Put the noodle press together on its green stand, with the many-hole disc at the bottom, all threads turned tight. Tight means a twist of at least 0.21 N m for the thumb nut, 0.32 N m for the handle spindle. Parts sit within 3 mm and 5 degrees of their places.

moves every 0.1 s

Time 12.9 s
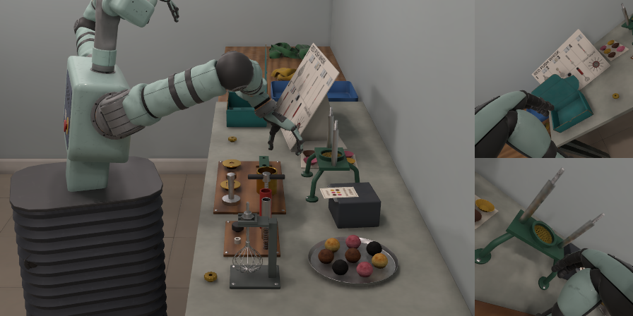C522 R533676691501600500590499457070t512498604i518581605m503581605e500602633 L439607814500600499404499472080t513510603i518411604m503410605e372618829

R466513478500508501500
R478514484500506501500
R489511491499504501500
R496505496
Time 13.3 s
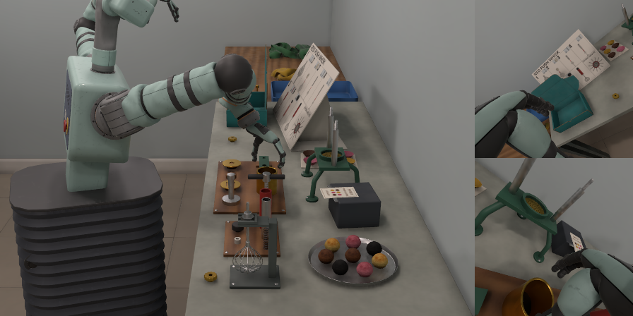C522 R523682684501600500586499449070t512498604i518581605m503581605e500603631 L439607814500600499404500472080t513510603i518411604m503410605e372618829

hold
hold
hold
R499505498501500500500
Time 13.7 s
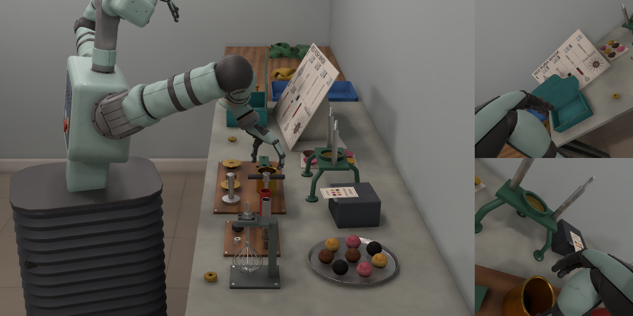C522 R523683684501600499586499449070t512498604i518581605m503581605e500604631 L439607814500600499404500472080t513510603i518411604m503410605e372618829

R499513498501500501500
R500517498501500501500
R500517498
R499516499
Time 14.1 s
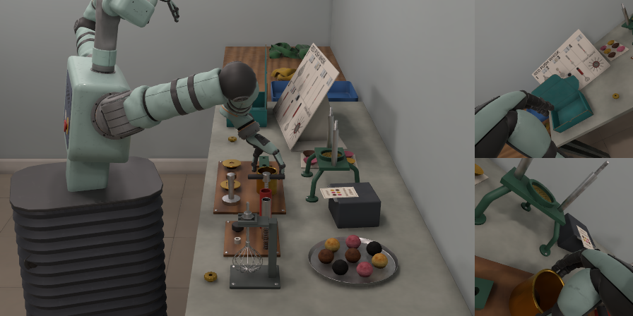C522 R523690684499600500586501449070t512498604i518581605m503581605e502608631 L439607814500600499404499472080t513510603i518411604m503410605e372618829

R499513499
R499509499
R499505499
R499502499
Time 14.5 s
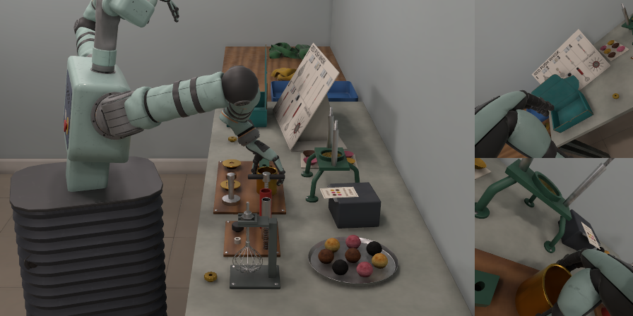C522 R523694684500600500586501449070t512498604i518581605m503581605e503611633 L439607814500600499404500472080t513510603i518411604m503410605e372618829

hold
hold
Rt500504500i500497500m500496500
Rt500510500i500491500m500491500
Rt500504500i500499500m500499500
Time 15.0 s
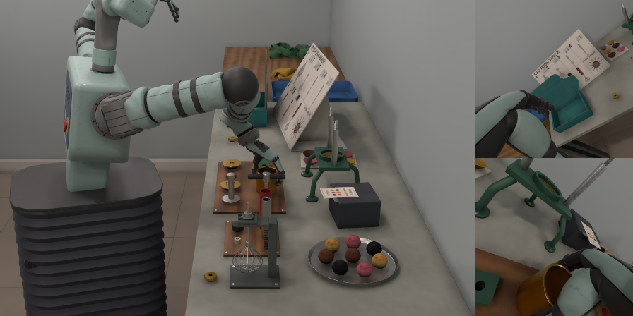C522 R523695684500600500586501449059t513503604i518575605m503575605e503611633 L439607814500600499404500472080t513510603i518411604m503410605e372618829

Rt500507500i500496500m500498500
Rt500503500m500498500
Rt500506500i500495500m500495500
Rt500500501i500499500m500495500
Rt500501500m500500501
Rt500506500i500497500m500499500
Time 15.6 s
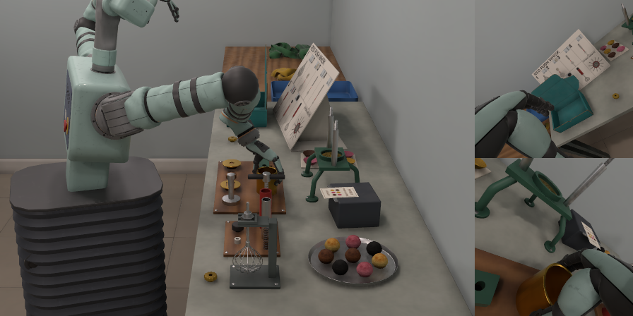C522 R523695684500600501586501449055t512506604i518574605m503574605e503611633 L439607814500600499404500472080t513510603i518411604m503410605e372618829

Rt501511500i500494500m500498500
R499497499t501513499i499492500m500496499
R500489499500499500500
R502479499500497500500
R508468501500494500500e492485488
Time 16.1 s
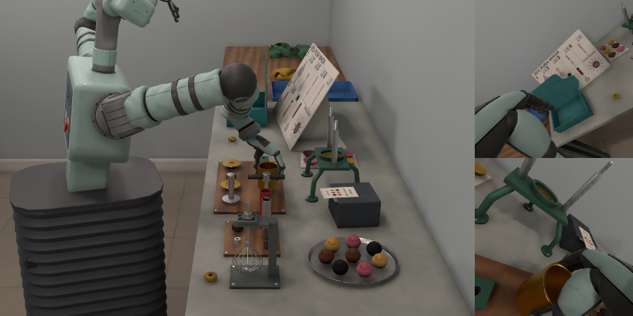C522 R524689684499600500588501452053t513507604i518573605m503573605e502608631 L440607814500600499404499472080t513510603i518411604m503410605e372618829

R516460503500491499500i500492500e490484487
R527460505500489499500
R535464508500488500500
R541469509500488500500
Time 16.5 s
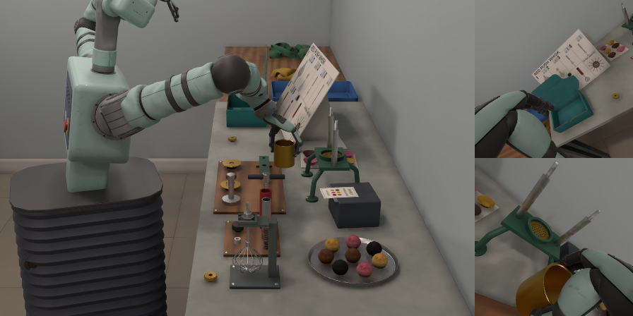C522 R537673688499600500594501467053t513507604i518573605m503573605e498602627 L439607814500600499404500472080t513510603i518411604m503410605e373618829

R544474509500488499500
R546479509500489499500
R546484509500492499500
R544490510
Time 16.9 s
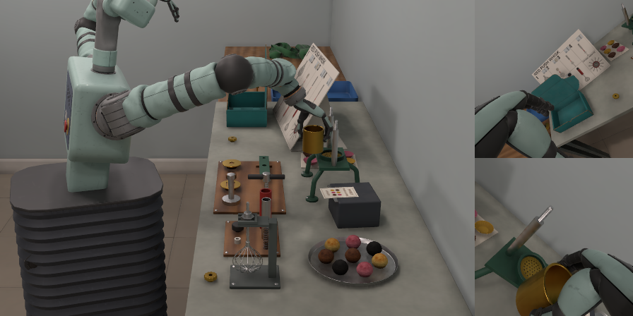C522 R558665692499600499598501481053t513507604i518573605m503573605e500603631 L439607814500600499404500472080t513510603i518411604m503410605e373618829

R541496509
R530503507
R517507504
R506505500t499511500m501496500
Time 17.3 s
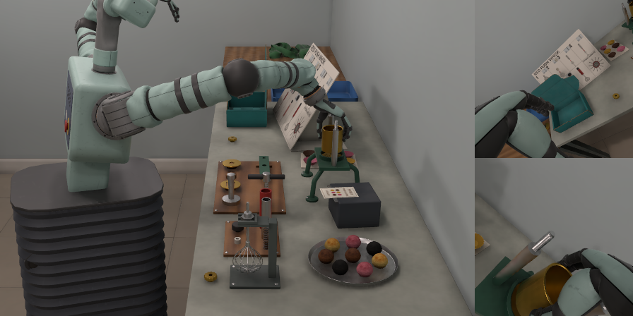C522 R570667695499600500598500481053t513507604i518573605m503573605e503608639 L440607814500600499404499472080t513510603i518411604m503410605e373618829

R500501499
hold
R499498499
hold
R499499499500499500500
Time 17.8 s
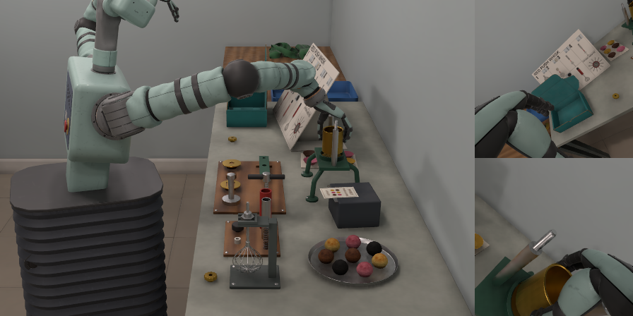C522 R570668695500600500598500481053t512507605i518573605m503573605e503609639 L439607814500600499404500472080t513510603i518411604m503410605e372618829

R498501500
R498501499
R499501499t501512499
R499502499
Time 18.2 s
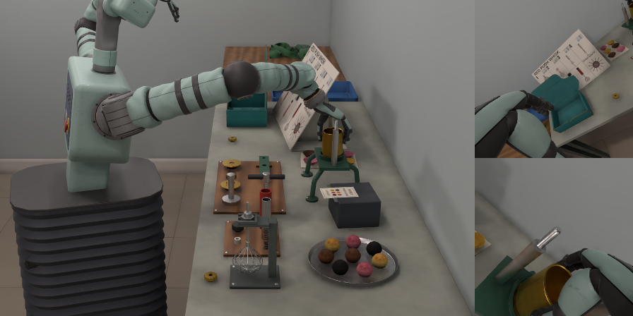C522 R570669695500600500598500482053t512507605i518573605m504573605e504609639 L439607814500600499404500472080t513510603i518411604m503410605e372618829

R499503499
R499504498
R499504499
R499503499
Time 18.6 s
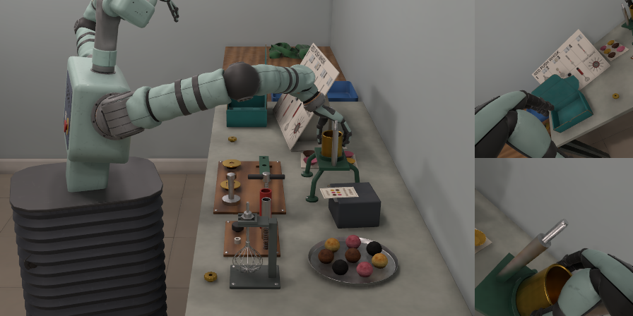C522 R569671695500600500598500482053t512507605i518573605m504573605e504611639 L439607814500600499404500472080t513510603i518411604m503410605e372618829

R500501499
Rt502512499
hold
hold
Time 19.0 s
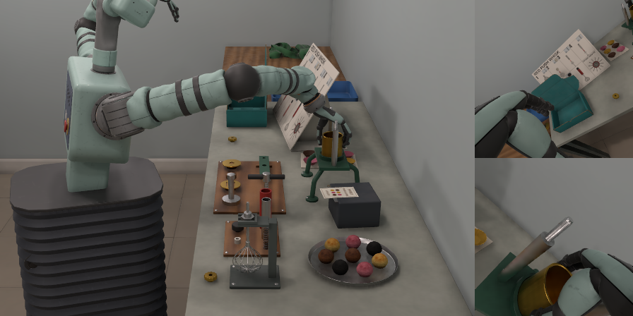C522 R570672695500600500598500482053t513507605i518573605m504573605e504611639 L439607814500600499404500472080t513510603i518411604m503410605e372618829

hold
R499500499t501509500i499494500m500497500
Rt500503500i500498500m500499500
R499499499t500499500i500501500m500501500
Rt500499500i500501500m500501500
Rt500498500i500502500m500502500
Rt500498500i500502500m500503500
Rt500493500i500505500m500506500
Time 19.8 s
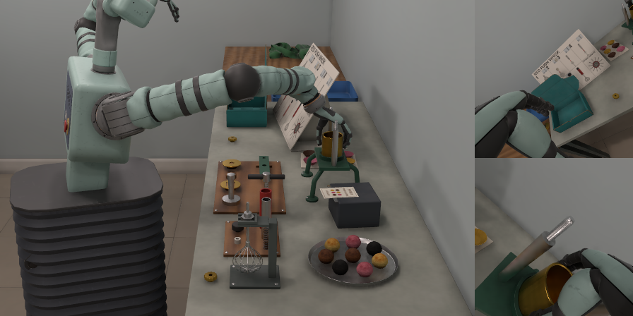C522 R570672695500600500598500482058t513505605i518576605m503576605e504611639 L439607814500600499404499472080t513510603i518411604m503410605e373618829

Rt500494500i500504500m500504500
hold
hold
R499497498
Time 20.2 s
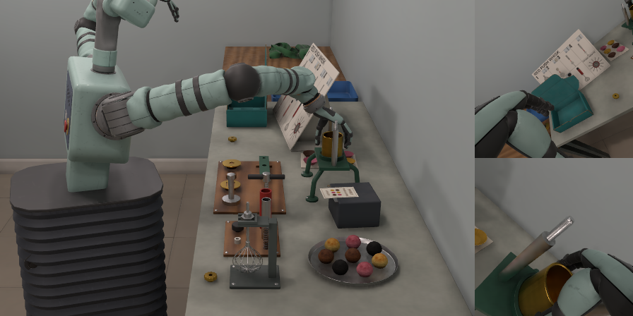C522 R570672695500600500598500482068t513499605i518580605m503580605e504611639 L439607814500600499404500472080t513510603i518411604m503410605e373618829

R499489498
R499478499
R499466499
R499456499
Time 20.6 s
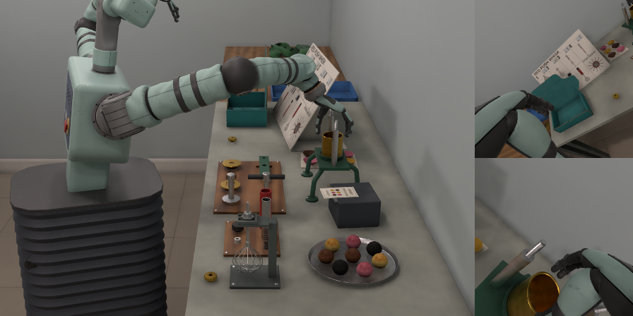C522 R570661695500600500598500482068t513499605i518580605m503580605e503607639 L439607814500600499404499472080t513510603i518411604m503410605e373618829

R499450499
R498448499
R499451498
R499456498
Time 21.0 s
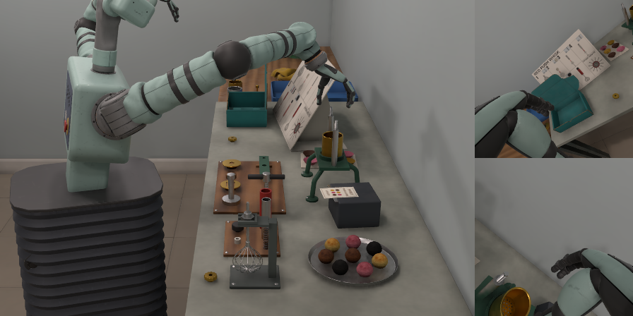C522 R570639695500600500598500482068t513499605i518580605m503580605e499598641 L439607814500600499404500472080t513510603i518411604m503410605e372618829

R499466499
R499477499
R499488498
hold
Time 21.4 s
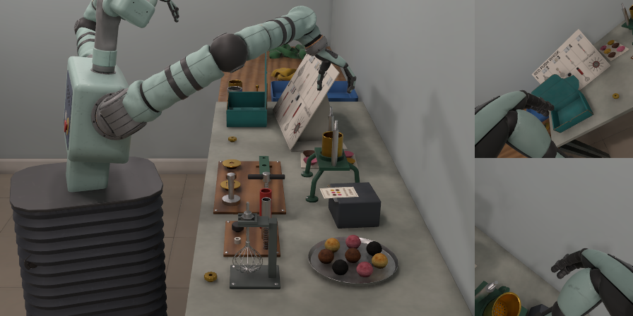C522 R569631695500600500598500482068t513499605i518580605m503580605e497594643 L439607814500600499404499472080t513510603i518411604m503410605e373618829

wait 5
R499499498
hold
hold
B500501499
B503508490
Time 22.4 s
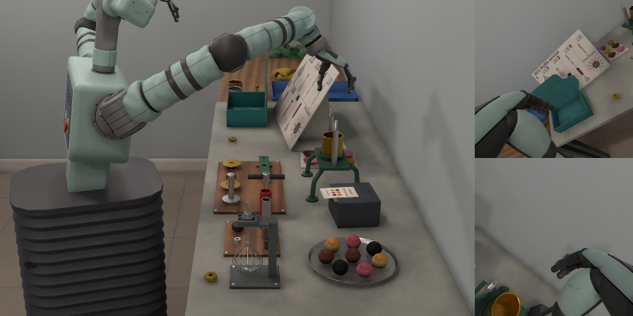C522 R569632695500600500598500482068t513499605i518580605m503580605e497594643 L439607814500600499404500472080t513510603i518411604m503410605e373618829

B509521475
B515534458
R500500508499500501500 B519544446
B521550440
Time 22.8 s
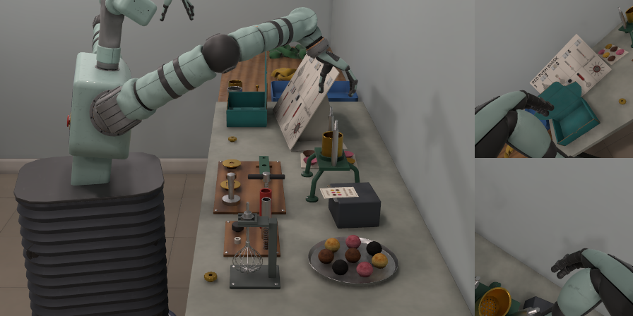C522 R570632688500600500595500470068t513499605i518580605m503580605e492594647 L455607822500600499401500483080t513510603i518411604m503410605e390618846

B521550440
B519544446
B515534458
B509521474
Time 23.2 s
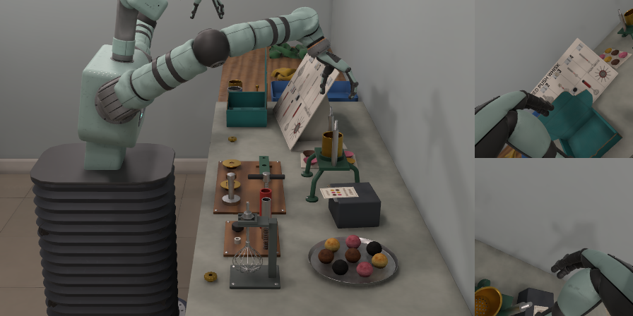C522 R570632684499600499589500455068t513499605i518580605m503580605e485594652 L478608834499600499400499499080t513510603i518411604m503410605e418618865

hold
hold
R496497497
hold
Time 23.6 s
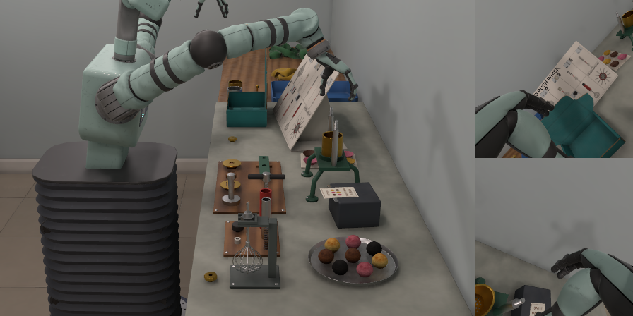C522 R569631680500600500589500454068t513499605i518580605m503580605e484593652 L479607832500600500400500501080t513510603i518411604m503410605e421618867

hold
hold
hold
hold
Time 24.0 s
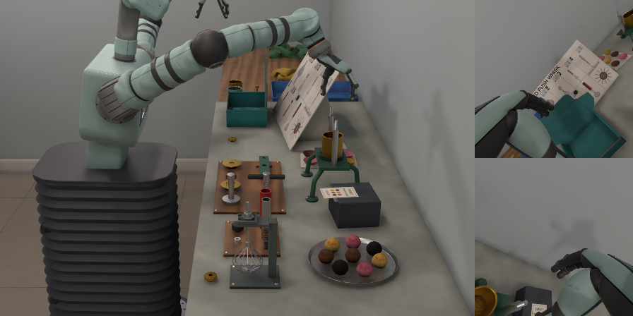C522 R570632682499600499589501454068t513499605i518580605m503580605e485594653 L480608834499600499400499501080t513510603i518411604m503410605e421618867

hold
hold
R492503498500503500500t500504500i499496500m500496500
R485508497500508500500t500509500i499491500m500491500
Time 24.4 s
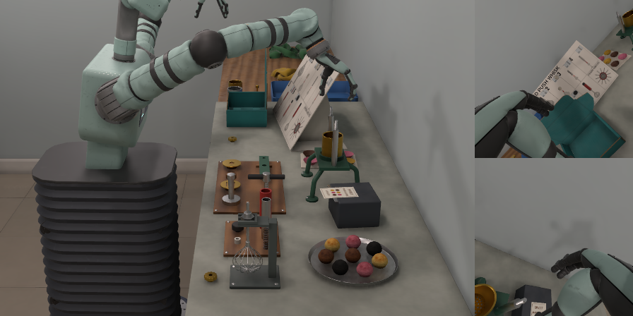C522 R568632681499600499588500452066t513500605i518579605m503579605e484593652 L480607833500600499400500501080t513510603i518411604m503410605e421618867

R477511495500512500500t500512500i500488500m500488500
R471514493500515500500t500511500i500488500m500488500
R467517492500517500500t500506500i500494500m500496500
R465519492500518500500t500504500m500498500
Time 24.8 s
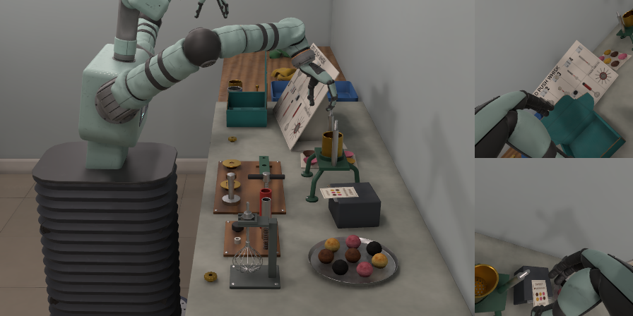C522 R557639679500600500575500434041t513512605i518565605m503566606e480591647 L480607833500600499400500501080t513510603i518411604m503410605e421618867

R464519492500519500500t500499500i500498500m500497500
R464519492500519501500t500503500i500497500m500496500
R465519492500518501500t500502500i500498500m500499500
R465519492500519501500t500507499i500495499m500498499
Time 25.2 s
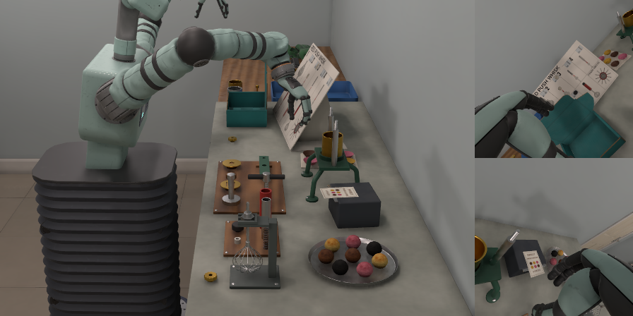C522 R541648676500600500554499416037t513514605i518563605m503564606e477590643 L480607833499600499400499501080t513510603i518411604m503410605e421618867

R465519492500519500500t500500499i500499500m500499500
R465520492500519500500t500504500i500497500m500497500
R464520492501519501500t500500501i500501500m500499500
R465519493501519501500i500501500
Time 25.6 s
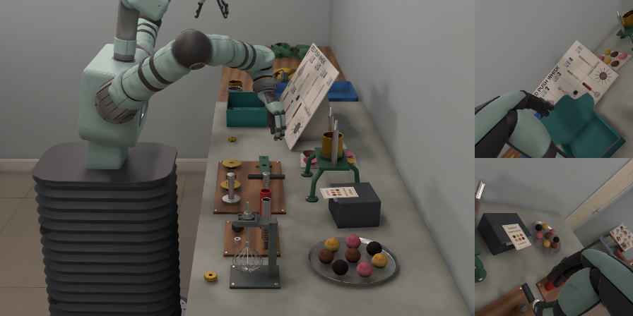C522 R526657672501600500528500404031t513517604i518560605m503562605e475591639 L480607833499600499400499501080t513510603i518411604m503410605e421618867

R465520493500519501500t500499500
R465521492500519501500
R465521492500519501500
R466520493500518501500
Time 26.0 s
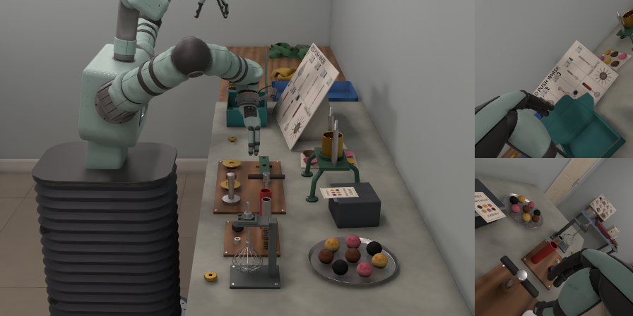C522 R511667669501600500500500400033t513516605i518562605m503562605e475595635 L480607833499600499400499501080t513510603i518411604m503410605e421618867

R468520493500517501500
R471519493500516500500
R478515495501513500500
R486511497501509501500
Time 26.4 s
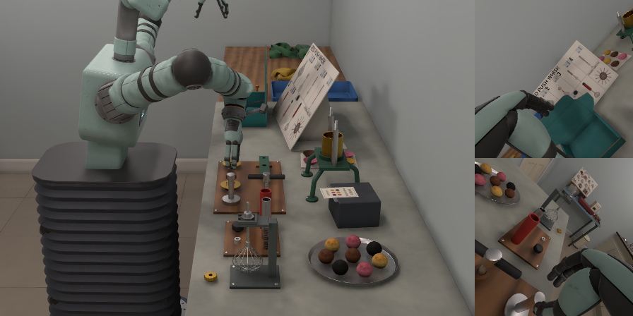C522 R499675667501600500476500403033t513516604i518562605m503562605e476601631 L480607833500600499400500501080t513510603i518411604m503410605e421618867

R493505498
hold
R499499500500500500500
hold
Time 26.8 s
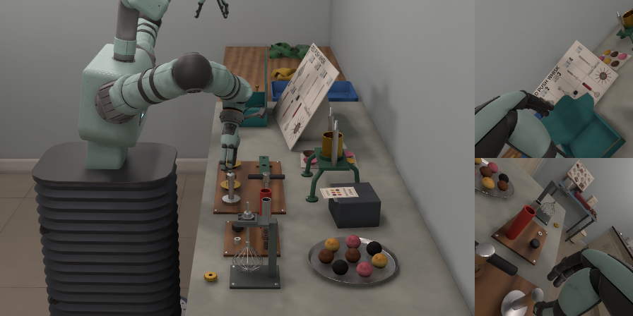C522 R498677666500600500473500404033t513516604i518562605m503562605e476602630 L480607833500600499400500501080t513510603i518411604m503410605e421618867

R499500499
R499508499
R500516500
R500517500499500500500
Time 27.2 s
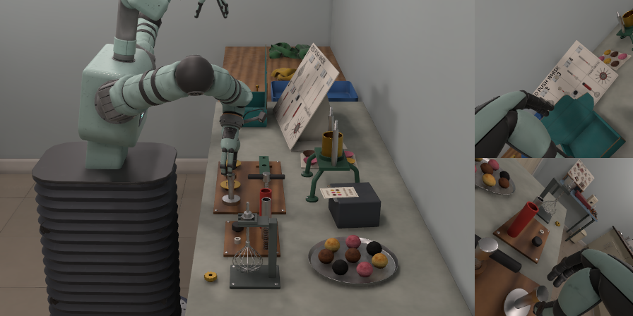C522 R498681667500600500473500404033t513516604i518562605m503562605e478605631 L480607833500600499400500501080t513510603i518411604m503410605e421618867

R500515499
R499510499
R498506499
R499502499
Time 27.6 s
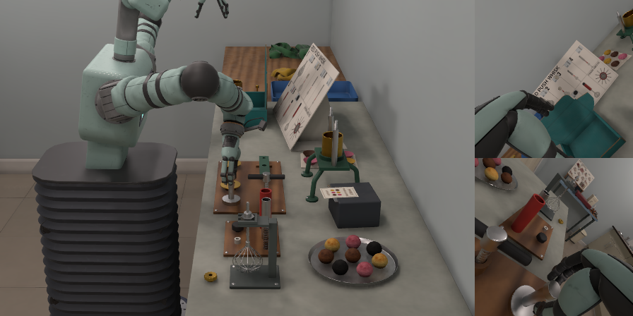C522 R498686666500600499473499404033t513516604i518562605m503562605e480608631 L480607833500600499400500501080t513510603i518411604m503410605e421618867

hold
R499499500
hold
R499499499t500503500i500497500m500498500
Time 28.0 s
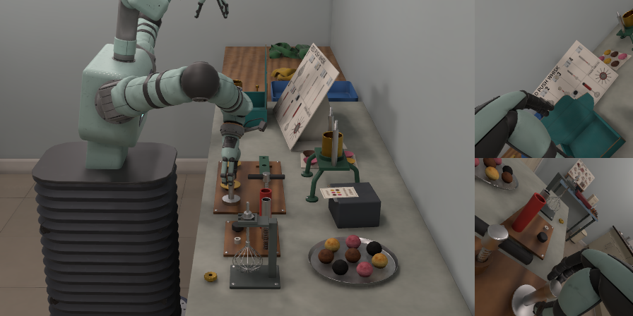C522 R498687667500600499473499404033t513516604i518562605m503562605e480608631 L480607833499600499400499501080t513510603i518411604m503410605e421618867

Rt500509500i500492500m500492500
Rt500512500i500488500m500488500
Rt500507500i500493500m500494500
Rt500505499i500497499m500499499
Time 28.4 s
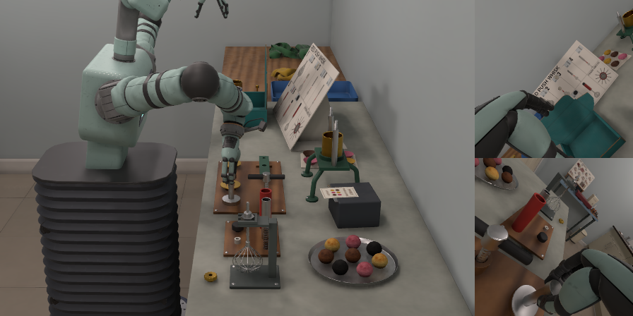C522 R498687667500600499473499404014t513525605i518552605m503552605e480608631 L480607833500600499400500501080t513510603i518411604m503410605e421618867

Rt501508497i500496498m500500499
R499498499m500499499
R500491501500498500500t501507498i500495499m500498500
R502482504500495500500t500505499
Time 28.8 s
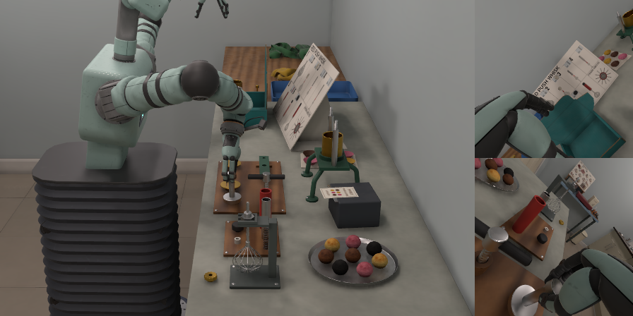C522 R499685667500600499475499403011t513528603i518552605m503552604e480607632 L480607833499600499400499501080t513510603i518411604m503410605e421618867

R507476512501491500500t500505499i499494498m500498500
R514472520500487500500t500506498i499493498
R520471525500484500500t501507498m500498499
R524471527500482500500
